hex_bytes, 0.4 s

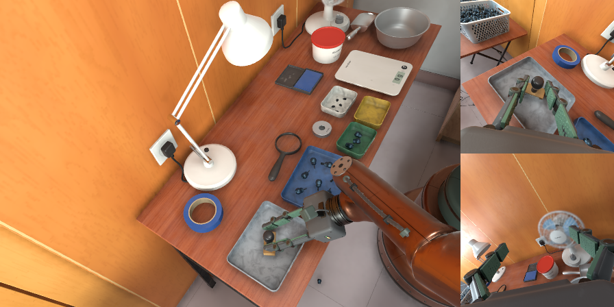R 484 480 1052, -94 7 33, 34 31 89, 138. L -21 770 289, -78 63 -1, -1 0 100, 41. Camera 837, -13 81 58, 99 16 0

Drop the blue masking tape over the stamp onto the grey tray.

80080080080080080000185780079E800800800982
